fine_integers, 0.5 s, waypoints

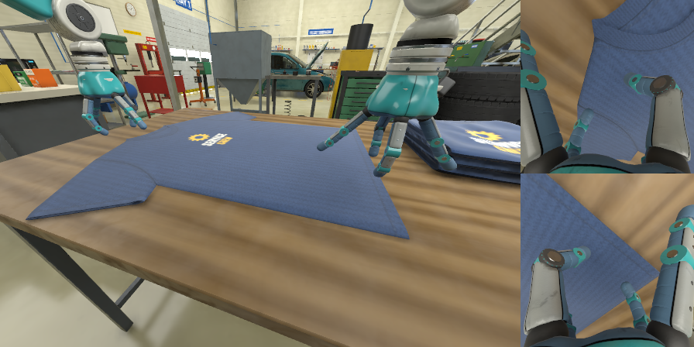R 482 -24 62, 1 0 -100, -100 -6 -1, 58, tips 0 -36 123, 92 0 112, 0 35 123, -92 0 112. L 404 573 62, 0 0 -100, 100 6 0, 58, tips 0 36 123, 96 0 109, 0 -35 123, -96 0 109. Base. Head 26 32. Camera 158 39 196, 77 37 -52, 44 -90 0
48199,-2420,6179,-22841,21518,-68,5765,0,-3557,12306,9223,0,11202,0,3548,12314,-9223,0,11202,40417,57270,6178,-21534,-22869,83,5765,0,3561,12311,9606,0,10868,0,-3544,12281,-9604,0,10870,0,0,0,4518,5511

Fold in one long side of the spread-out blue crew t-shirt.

48833,-2698,4908,-23663,20632,-47,5779,0,-3553,12284,9617,0,10808,0,3601,12327,-9617,0,10808,40490,57957,4826,-20555,-23767,6,5759,0,3548,12246,9546,0,10881,0,-3559,12277,-9544,0,10882,0,0,0,4505,5510
